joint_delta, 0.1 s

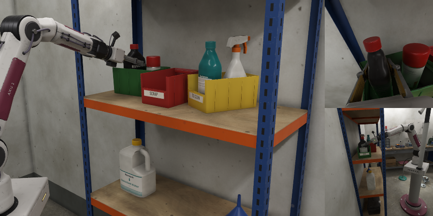R joints -59 25 83 -84 13 88, 477 642 641, 67 67 -32, 71 -71 0, 55. Camera 469 -910 814, 8 96 -25, 100 -9 -1

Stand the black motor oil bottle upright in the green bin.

R500500501494500506523
